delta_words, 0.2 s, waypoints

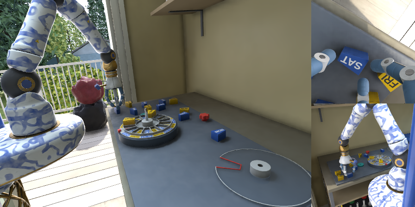R -235 263 927, 0 100 0, -31 0 95, 47, tips 0 -52 147, 18 11 146, -18 11 147. Base. Camera 318, -3 29 96, 100 10 0

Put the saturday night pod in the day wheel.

R down 12 tipaway 0 close 1t500500500i500500500m500500500
